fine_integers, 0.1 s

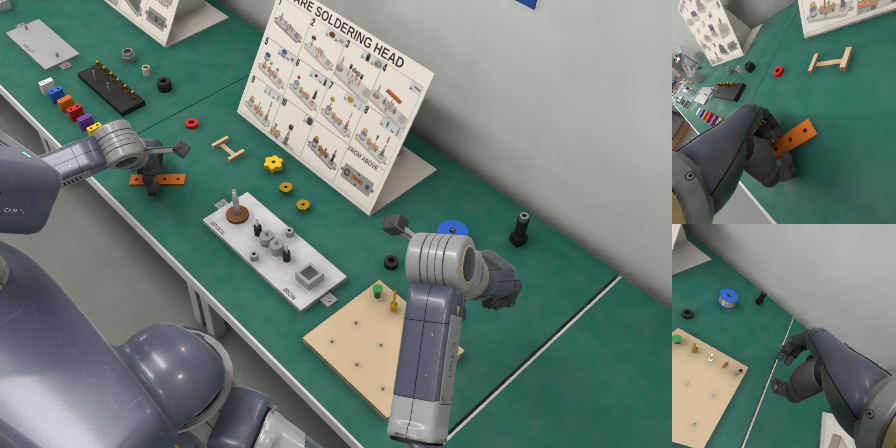R 478 -395 192, 0 0 -100, 97 -26 0, 30, tips 15 24 124, 24 69 125, 6 69 125, -10 40 66, -22 39 59. L 552 319 -4, 0 0 -100, -83 -55 0, 13, tips 17 -26 106, 17 -66 107, 6 -43 74, -10 -40 66, -21 -39 60. Base. Camera -175 -587 1097, 56 37 -74, 54 -84 0
47769,-39467,19214,-24894,-19107,19,2993,1515,2428,12411,2412,6923,12547,593,6920,12527,-985,4027,6594,-2173,3896,5937,55166,31918,-421,27673,-14863,18,1345,1712,-2625,10595,1737,-6608,10744,609,-4333,7391,-1003,-4010,6585,-2135,-3890,5965,0,0,0

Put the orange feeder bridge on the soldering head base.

47764,-39491,19212,-24893,-19106,20,3031,1439,2433,12411,2442,6984,12544,590,6971,12523,-988,4036,6574,-2154,3896,5939,55197,31899,-512,27665,-14871,10,0,1714,-2969,10477,1835,-6101,10519,608,-4331,7137,-1004,-4009,6327,-2069,-3891,5708,-11,25,1
